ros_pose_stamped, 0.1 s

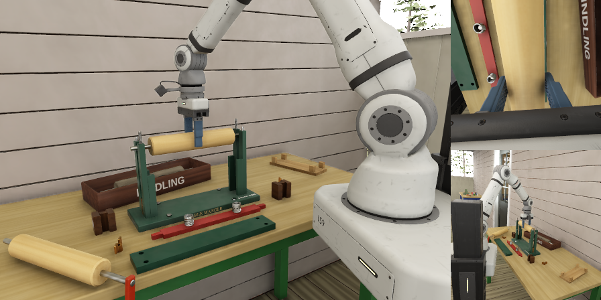R 402 -371 205, 1 -1 -100, 35 -93 1, 50. Base. Camera 449 494 390, -15 -96 -24, -99 16 -2
pose: {position: {x: 0.4021, y: -0.3714, z: 0.2052}, orientation: {x: 0.984, y: 0.180, z: 0.004, w: 0.003}}
gripper: {position: 0.0503}
base: {forward: 0.0000, left: 0.0000, turn_left: 0.000}

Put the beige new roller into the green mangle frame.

pose: {position: {x: 0.4016, y: -0.3716, z: 0.1687}, orientation: {x: 0.983, y: 0.181, z: 0.004, w: 0.003}}
gripper: {position: 0.0403}
